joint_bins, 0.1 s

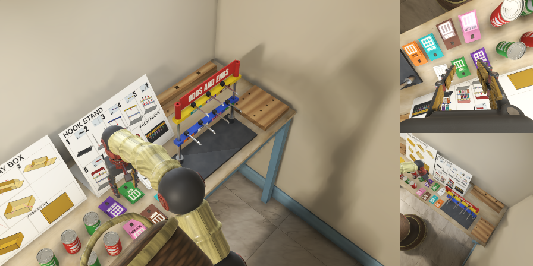R joints -3 13 25 84 0 58 7, 628 34 133, 0 0 -100, 7 100 0, 59. Torso joints 59. Base. Camera -220 281 1481, 53 -35 -78, -54 -84 1

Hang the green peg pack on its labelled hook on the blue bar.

130 133 130 126 127 124 111 114 128 128 128 128
